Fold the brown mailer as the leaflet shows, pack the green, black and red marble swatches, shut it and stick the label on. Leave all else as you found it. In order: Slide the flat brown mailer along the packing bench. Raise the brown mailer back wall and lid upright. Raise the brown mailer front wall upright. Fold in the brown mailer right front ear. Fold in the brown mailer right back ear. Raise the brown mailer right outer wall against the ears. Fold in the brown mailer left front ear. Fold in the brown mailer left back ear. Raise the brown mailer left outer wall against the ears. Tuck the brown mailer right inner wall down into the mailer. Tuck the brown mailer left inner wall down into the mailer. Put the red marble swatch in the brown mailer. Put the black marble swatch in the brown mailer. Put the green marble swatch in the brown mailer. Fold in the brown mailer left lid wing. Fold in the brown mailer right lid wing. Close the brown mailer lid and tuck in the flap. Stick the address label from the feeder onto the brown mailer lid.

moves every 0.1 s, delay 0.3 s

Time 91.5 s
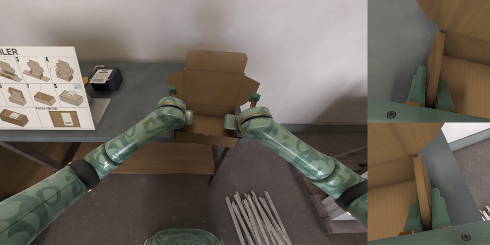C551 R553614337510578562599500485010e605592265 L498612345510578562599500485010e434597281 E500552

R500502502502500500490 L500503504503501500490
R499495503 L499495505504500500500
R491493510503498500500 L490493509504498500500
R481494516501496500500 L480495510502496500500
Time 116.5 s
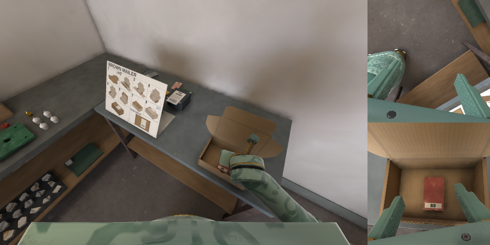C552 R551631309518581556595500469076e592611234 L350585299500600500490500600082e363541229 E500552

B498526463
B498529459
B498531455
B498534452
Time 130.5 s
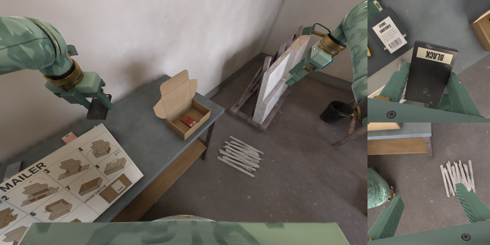C552 R610585371474595517554500584079e605552295 L435582328500597524600500500055e376534275 E500552

B500497535
B500496542
B501495548
B501495554
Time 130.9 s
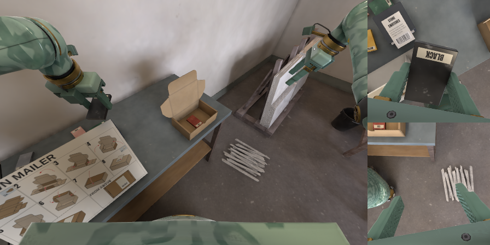C552 R610585371474595517554500584079e604552295 L435582328500597524600500500055e375534274 E500552

B500495559
B500494564
B501494568
B501494573
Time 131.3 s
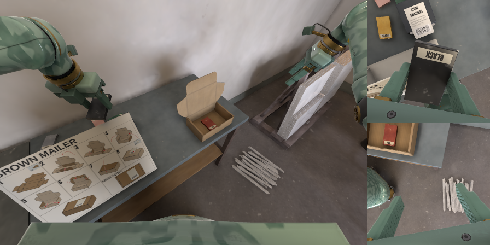C552 R610585371474595517554500584079e604552295 L435582328500597524600500500055e375534274 E500552

B500493575
B500493577
B501493580
B501492582
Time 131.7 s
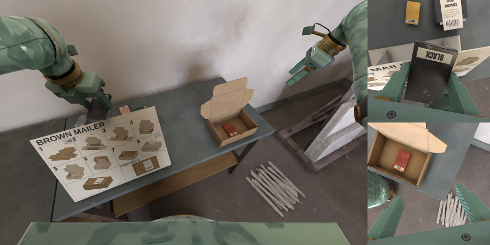C552 R610585371474595517554500584079e605552295 L435582328500597524600500500055e376534274 E500552

B501492583
B501493581
B501493581
R499499499 B500493579
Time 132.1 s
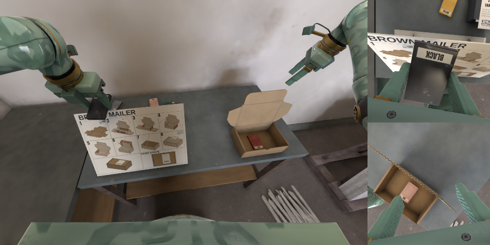C552 R610585371474595517554500584079e604551295 L435582328500597524600500500055e376534274 E500552

B500493578
B501493575
B501493571
B500493568
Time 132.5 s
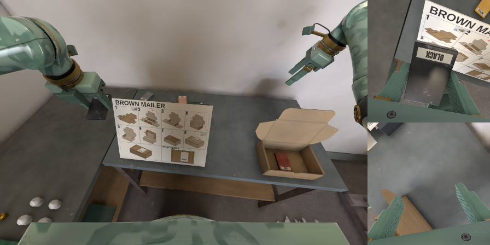C552 R610585371474595517554500584079e605552295 L435582328500597524600500500055e376534274 E500552

B500494564
B501495559
B501495552
B500496547
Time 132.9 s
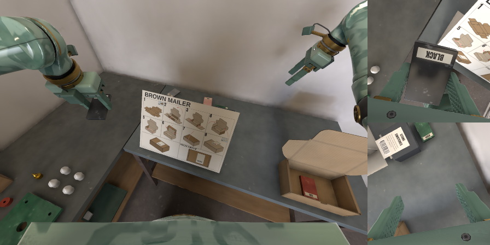C552 R610585371474595517554500584079e604552295 L435582328500597524600500500055e375534274 E500552

B500497541
B500497535
B500497527
B500498520
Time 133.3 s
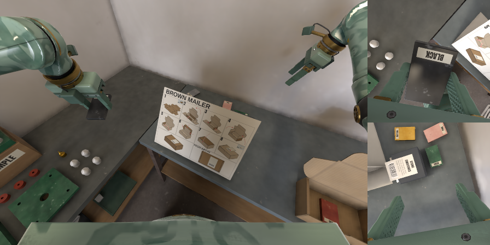C552 R610585371474595517554500584079e604552295 L435582328500597524600500500055e375534274 E500552

B500499513
B500499506
hold
hold
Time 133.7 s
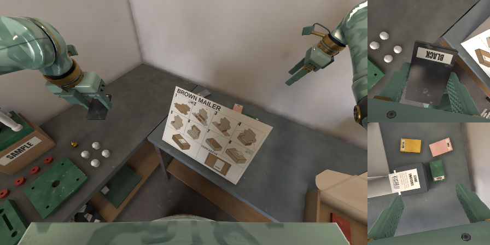C552 R610585371474595517554500584079e605552295 L435582328500597524600500500055e376534275 E500552

hold
R500503500e500504500 L500502500e500504500
R500510500e500512501 L500509500e500511501
R500517500e502520501 L500517500e499518502
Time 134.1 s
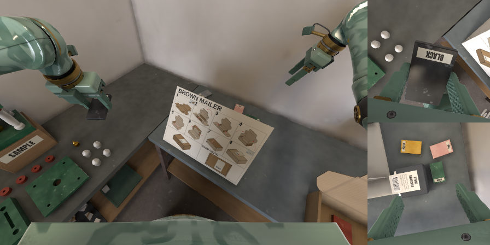C552 R610585371474595517554500584079e604552295 L435582328500597524600500500055e375534274 E500552

R500523500e503525501 L500522500e499522502
R500525500e503526500 L500523499e499523502
R500519500500500500500e504522501 L500519499e499519502
R500518499e505523501 L500518499500500500500e499520503
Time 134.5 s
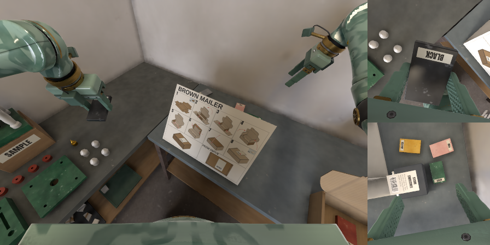C552 R610587370474595517554500584079e605554294 L435584327500597524600500500055e375536274 E500552

R500519499e505524501 L500518500e499521503
R500519500e505523500 L500519500e499521503
R500518500e506521500 L500518499e499520503
R499518499e506521500 L500517499e498520503
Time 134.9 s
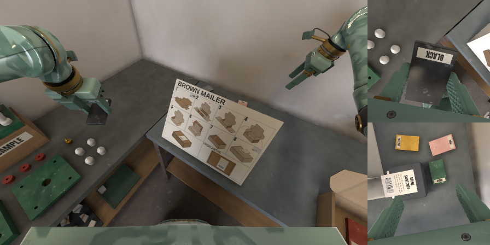C552 R610588367474595517554500584079e607556291 L435584324500597524600500500055e375537272 E500552

R500517498e507520500 L500516499e498519503
R500515499e508518499 L500516499e498518503
R500512499e509517499 L500513499e498518503
Re508510499 L500505499e499512502
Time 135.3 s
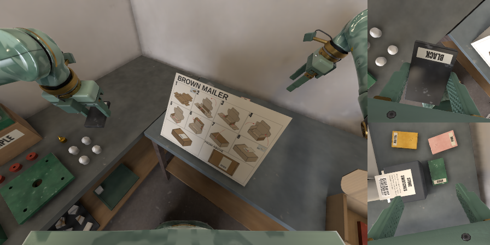C552 R610588364475595517554500584079e610557288 L435584321500597524600500500055e374537270 E500552

hold
hold
R500500498
hold
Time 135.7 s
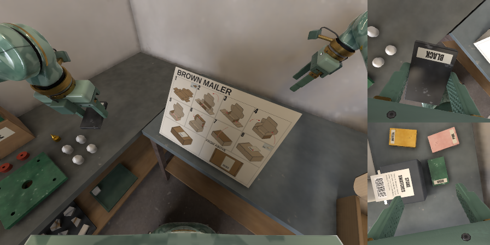C552 R610584362475595517554500584079e613555285 L435581319500597524600500500055e373536269 E500552

hold
R503507505
R507518512501499501500
R509525518501498502500
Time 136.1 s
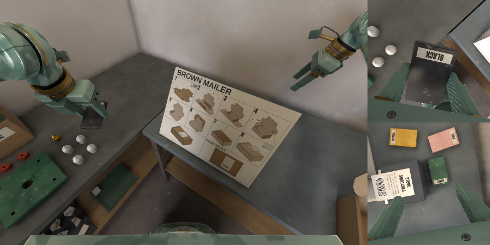C552 R610585362474595517554500584079e613556285 L435581319500597524600500500055e373536269 E500552

R511527519501498501500
R508519513
R503508505
hold
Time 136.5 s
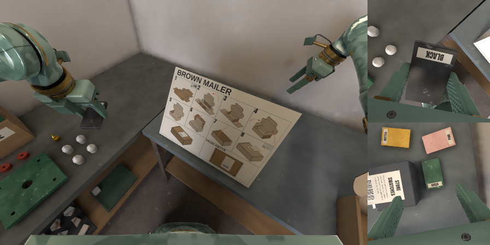C552 R614594369471594516552501585079e605553292 L435581319500597524600500500055e373536269 E500552

R501499500
hold
hold
hold
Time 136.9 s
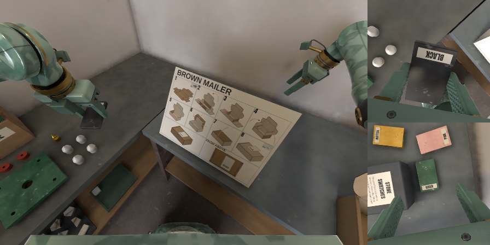C552 R614597370472594517552500586079e604551294 L435581319500597524600500500055e373536269 E500552

hold
R499500499
hold
R500499500500499500500
R500499500
hold
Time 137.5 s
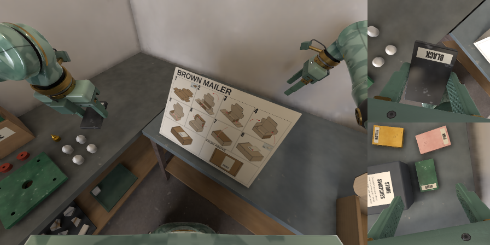C552 R614597370472595517552500585079e604551293 L435581319500597524600500500055e373536269 E500552

R500501499 L500500499
R500506499e500509501 L500505500e500507501
R500515500e501521502 L500514500e499516503
R499523501499500500500e502530502 L500522500e498521503
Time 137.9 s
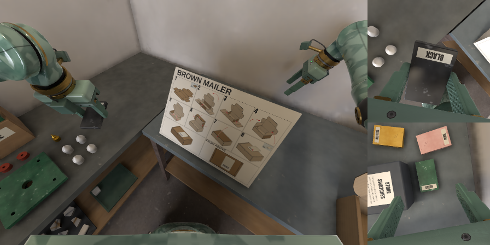C552 R614597370472595517551500586079e603551294 L435582319500597524600500500055e373536269 E500552

R500527501e503536502 L500526501e498524504
R500524500e504536501 L500523500e498524504
R500520499e505533500 L500519499e498523504
R500517499e506530500 L500517499e498521504
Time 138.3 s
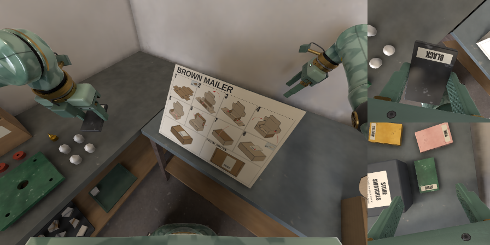C552 R614599368472595516551501586079e604557292 L435583317500597523600500500055e373539268 E500552

R500515499e507529499 L500515499e498520504
R500509499501500501500e508523499 L500509498e498516503
R500501499
hold
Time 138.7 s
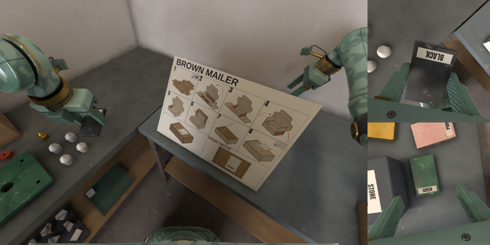C552 R614599364472595516551500586079e606560288 L435583313500597524600500500055e372539265 E500552

hold
hold
hold
R491514503498502501500
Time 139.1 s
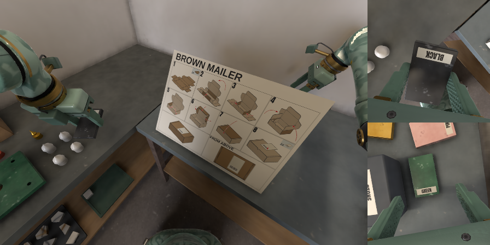C552 R614596362472594517551500586079e608561286 L434581311500597524600500500055e372538264 E500552

R484527506496503501500
R486531507497502501500 L500499500
R492528505
R496527501
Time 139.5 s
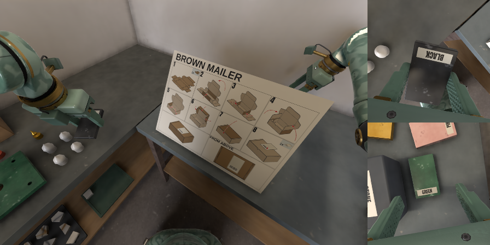C552 R613599363471594516552501585079e607562287 L434581311500597524600500500055e372538264 E500552

R498524500
R499517500
R500509501
hold
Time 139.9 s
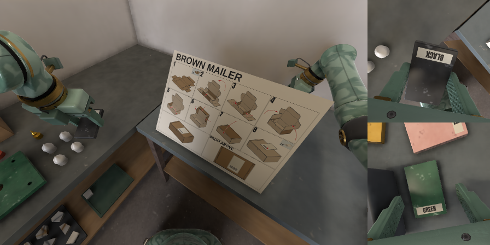C552 R608613365470594514554505584079e602565289 L435581311500597524600500500055e372538264 E500552

hold
R500499499
R500500499500500500460
R500499499500500500460
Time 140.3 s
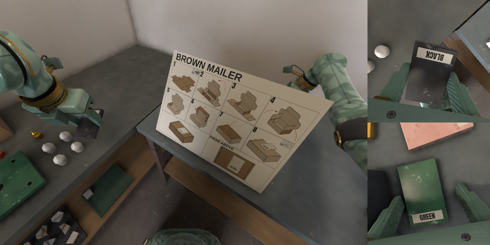C552 R608617365470594514554504584079e601565289 L435581311500597524600500500055e372538264 E500552

R500499500500500500460
R500499500500500500490
R500499499500500500490
R500499499500500500490
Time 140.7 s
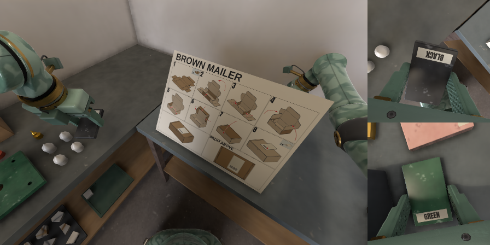C552 R608617365470595514554504584055e601566289 L435581311500597524600500500055e372538264 E500552

hold
hold
hold
hold
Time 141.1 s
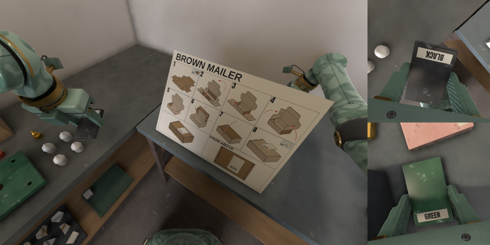C552 R608617365471595514554505584055e601566289 L435581311500597524600500500055e372538264 E500552

R500476499
R501452499
R501442498
R501443498500501501500
R500446500501504502500
R498448502503507502500
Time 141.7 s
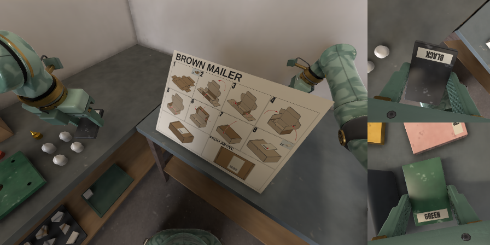C552 R608607365471595514554504584055e603563289 L434581310500597524600500500055e372538264 E500552

R498447504505510503500
R498445504505512504500
R497443504505512504500
R497444505506512504500
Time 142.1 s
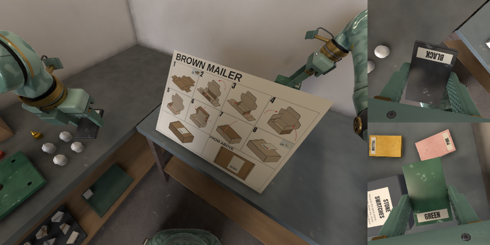C552 R608584365470594518559503581055e605555290 L435581311500597524600500500055e372538264 E500552

R497444505506512504500
R497444504505512504500
R497444504505512503500
R498444505506512503500
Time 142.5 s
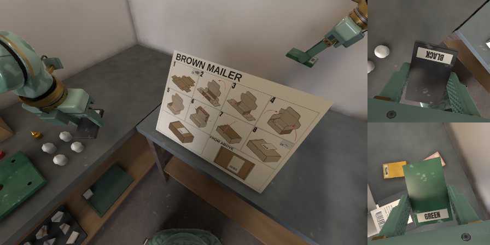C552 R607556368470589533574500567055e607543291 L435581311500597524600500500055e372538264 E500552

R498444505506512504500
R498447504506511503500
R499468501504507501500
R499490500
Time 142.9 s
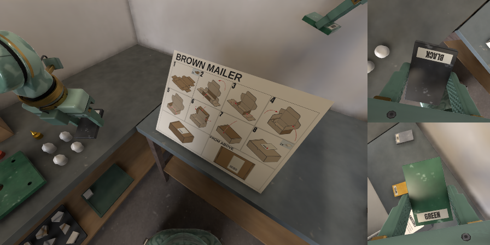C552 R606532371473585545586500552055e604527292 L435581311500597524600500500055e372538264 E500552

R501499500
hold
hold
B498498498
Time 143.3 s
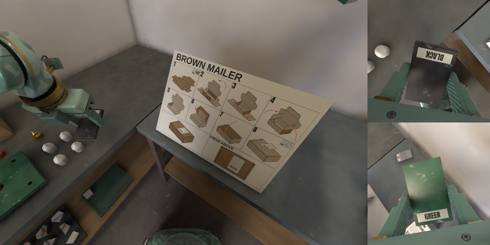C552 R605520372475582551590499544055e602522292 L435581311500597524600500500055e372538264 E500552

B495493494
B492488490
B489484486
R501499498500500501500 B485480482
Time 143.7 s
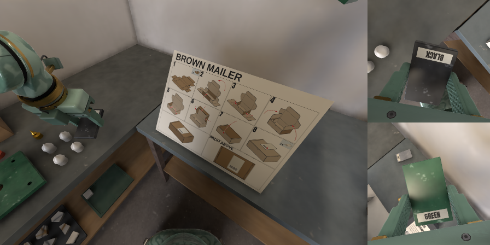C552 R605520372475582551590499544055e603522291 L435581310500597524600500500055e372538264 E500552

B482476478
B479473474
B477469471
B474466469
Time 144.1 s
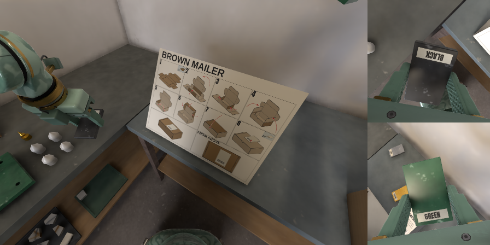C552 R605521372475582551590500544055e605522289 L435581310500597523600500500055e374538264 E500552

B472463466
B470461464
B469459462
B468458461
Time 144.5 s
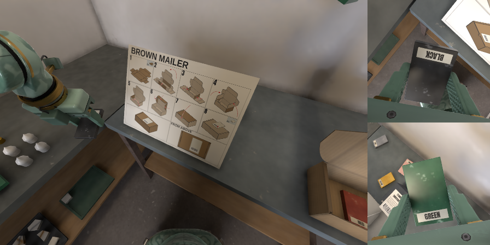C552 R605521372475582551590500544055e606522288 L435581310500597523600500500055e375538264 E500552

B467457460
B466457460
B467457460
B467457460
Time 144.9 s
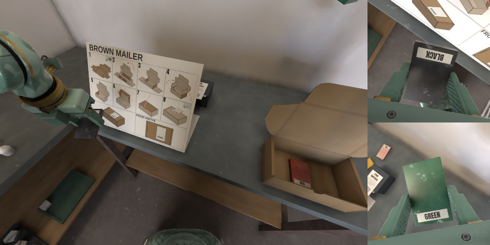C552 R605521372475582551590500544055e606522288 L435581310500597523600500500055e375538264 E500552

B468458461
B469460462
B470461464
B473464467
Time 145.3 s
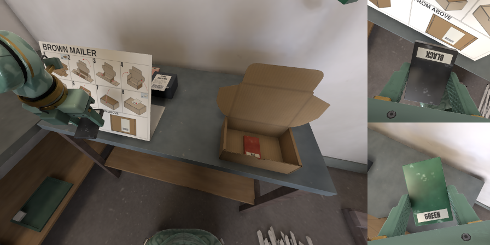C552 R605521372475582551590500544055e606522288 L434581311500597524600500500055e375538264 E500552

B475467469
R499499500 B478470472
B480474476
B483477479
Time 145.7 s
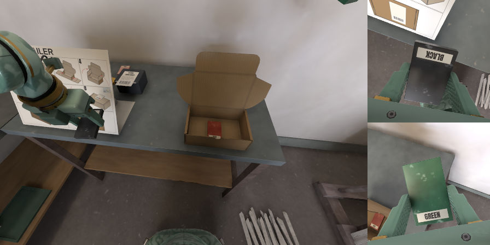C552 R605521372475582551590500544055e605522289 L434581311500597524600500500055e374538264 E500552

B486481483
B490486487
B493491491
B497495496
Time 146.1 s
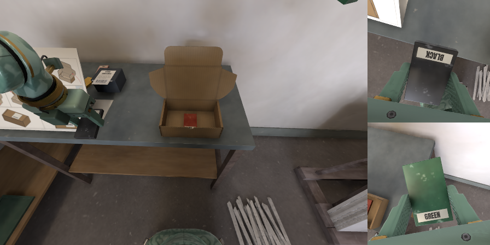C552 R605520372475582551590500544055e603522291 L434581311500597524600500500055e373538264 E500552

hold
hold
hold
hold
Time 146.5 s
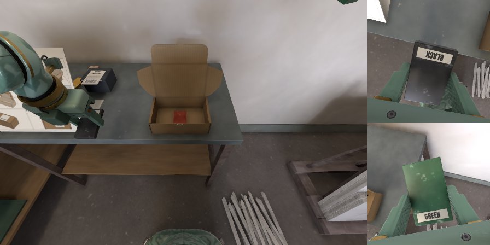C552 R605520372475582551590500544055e602522292 L434581311500597524600500500055e372538264 E500552

hold
hold
R490510493499503500500 L519502509498500500500
R480522487498505500500 L539506518496500500500
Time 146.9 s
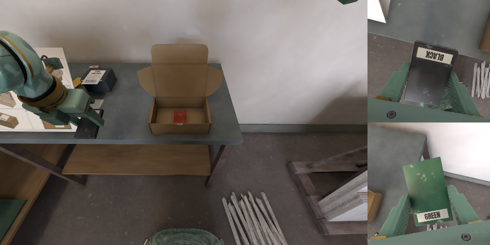C552 R605521372475582551590500544055e602522292 L435581311500597524600500500055e372538264 E500552

R477529486497505500500 L546507523495500500500
R476528485496505500500 L545506522496500500500
R474526483497505500500 L544506520496500499500
R475526483497506500500 L545506521496500499500
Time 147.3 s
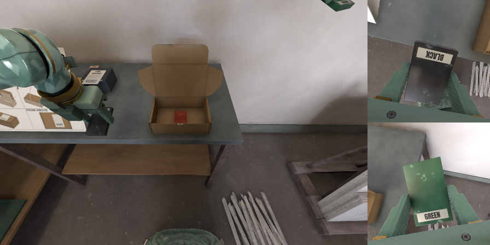C552 R600527368478583551592500539055e607535290 L445583316500598519600501500055e382538279 E500552

R476527484496506500500 L545507522496500500500
R475527485497505500500 L545506522496500500500
R475527484497505500500 L545506521496500499500e546507523
R476526484497506500500 L544506521497500499500
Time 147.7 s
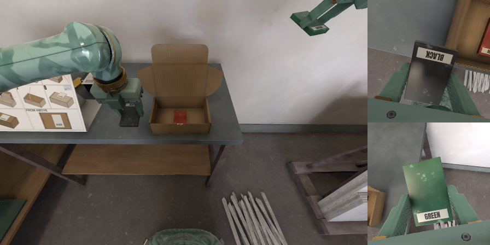C552 R589539362484585549595500531055e612544286 L465587326500599512600500500055e401538295 E500552

R476527484497506500500 L544507521496500499500
R476526485497505500500e499512498 L543509520495500499500
R475526485497505500500 L537520517496500499500
R475527484497506500500 L528532513
